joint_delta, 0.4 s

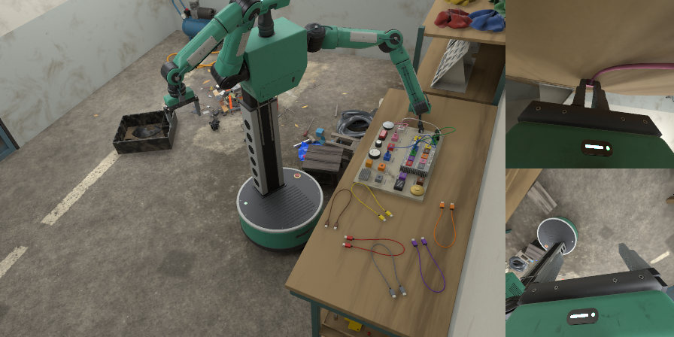R joints 153 -10 102 123 32 64 89, 261 -538 510, 0 0 -100, 0 -100 0, 110. L joints 68 64 -121 68 64 -81 -29, 382 745 16, -49 62 -62, -79 -62 0, 15. Torso joints 772. Base. Camera 1621 -906 1471, -66 31 -68, 52 85 -12

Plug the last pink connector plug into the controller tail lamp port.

R501500499500499500499500 L521533510536498500491493 B500500500
